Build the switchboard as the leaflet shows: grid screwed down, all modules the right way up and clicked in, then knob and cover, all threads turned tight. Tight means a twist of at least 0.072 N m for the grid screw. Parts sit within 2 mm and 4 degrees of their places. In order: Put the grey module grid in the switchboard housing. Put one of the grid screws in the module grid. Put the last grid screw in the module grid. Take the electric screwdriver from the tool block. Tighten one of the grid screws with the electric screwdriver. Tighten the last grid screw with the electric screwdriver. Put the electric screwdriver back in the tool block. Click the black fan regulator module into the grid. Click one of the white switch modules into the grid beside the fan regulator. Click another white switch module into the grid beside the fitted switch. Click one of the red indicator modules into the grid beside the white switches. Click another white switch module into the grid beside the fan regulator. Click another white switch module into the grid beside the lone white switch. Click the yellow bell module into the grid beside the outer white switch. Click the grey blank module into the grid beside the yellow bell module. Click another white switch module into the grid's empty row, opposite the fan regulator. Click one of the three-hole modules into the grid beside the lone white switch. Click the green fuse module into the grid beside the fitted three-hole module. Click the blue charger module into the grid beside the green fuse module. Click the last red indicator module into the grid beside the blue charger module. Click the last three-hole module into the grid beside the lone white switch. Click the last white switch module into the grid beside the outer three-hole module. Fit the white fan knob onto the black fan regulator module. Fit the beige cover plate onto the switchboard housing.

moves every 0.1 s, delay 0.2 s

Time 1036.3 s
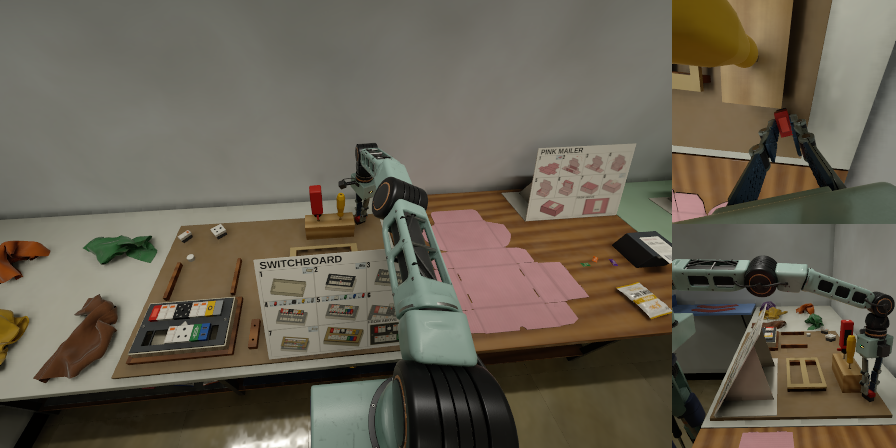C547 R533684437500600499456501590021e539592352

hold
hold
R500498500
R500495499
R501487496500501500500
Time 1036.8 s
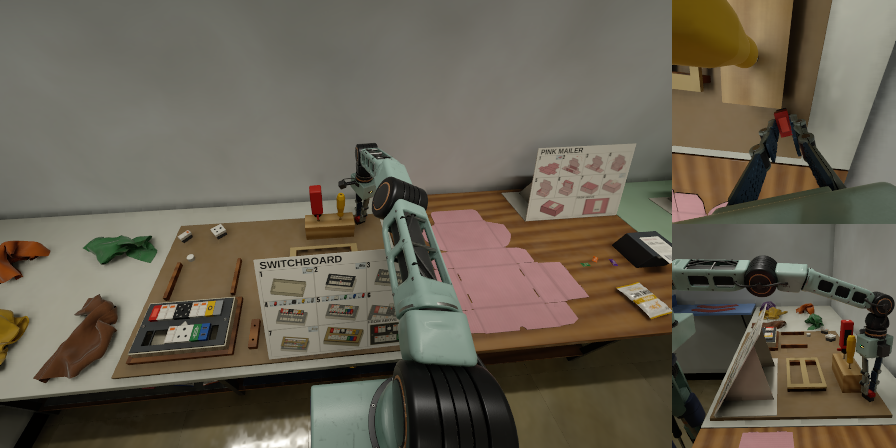C547 R533684437500600499456500590021e539592352

R502481491500503500500
R504482480500506500500
R505488469500508500500
R507492460500511500500
